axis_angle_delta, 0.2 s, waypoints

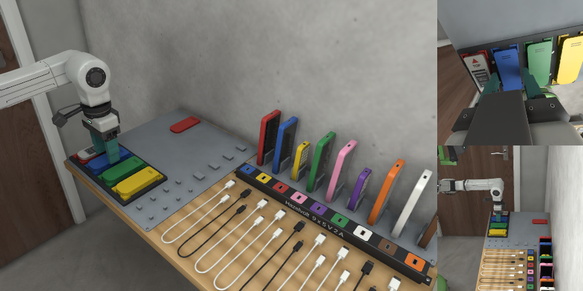R 669 252 39, 0 0 -100, 1 -100 0, 52. Base. Camera 364 -412 544, 61 54 -58, 67 -74 2

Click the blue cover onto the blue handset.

position: 0.1 -0.1 0.0; rotation: -0.22 -0.78 0.58 0.1; gripper: 2.0
base: 0.0 0.0 0.0
